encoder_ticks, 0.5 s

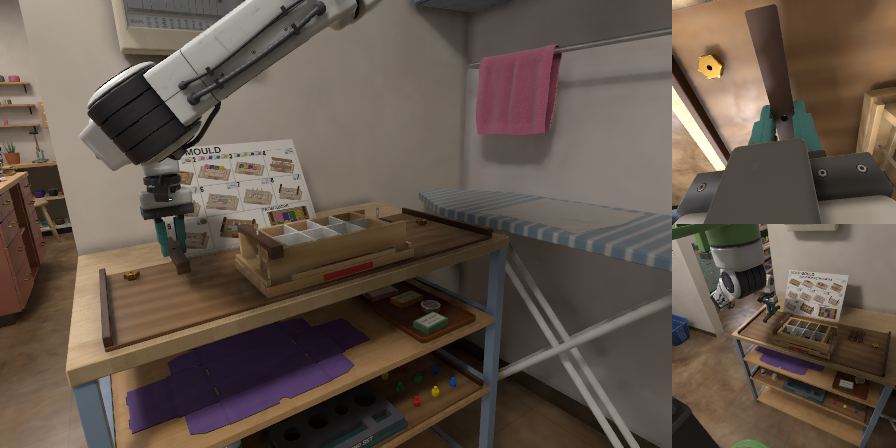R joints -72 58 84 75 -57 -87 -2, 793 248 916, 1 1 -100, 1 -100 -1, 23. Torso joints 568. Base. Camera -55 347 1162, 83 -49 -26, -52 -86 -5
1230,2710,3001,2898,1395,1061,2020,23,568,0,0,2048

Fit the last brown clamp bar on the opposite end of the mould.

1262,2721,3010,3184,1366,914,1739,0,568,0,0,2048
